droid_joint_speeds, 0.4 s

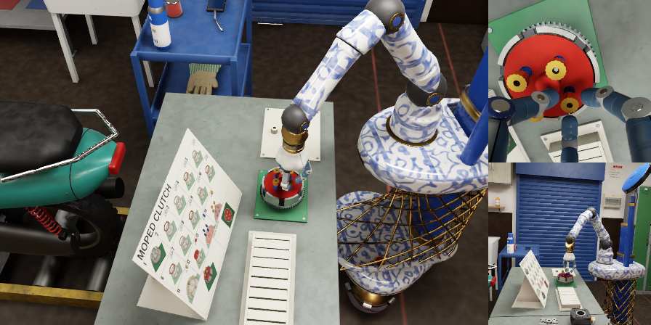R joints -3 30 18 107 -13 45 -89, 482 134 109, 0 0 -100, -45 89 0, 26, tips 0 -21 146, 19 11 146, -19 11 146. Torso joints 508. Base. Camera 735 972 1212, -9 -64 -76, -99 15 -1

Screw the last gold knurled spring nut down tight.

[0.13, 0.05, 0.17, 0.00, -0.14, 0.00, -0.96, 0.81, 0.000, 0.000, 0.000, 0.000, 0.000, 0.000, 0.000, 0.000, 0.000, 0.000, 0.000, 0.000, 0.000]
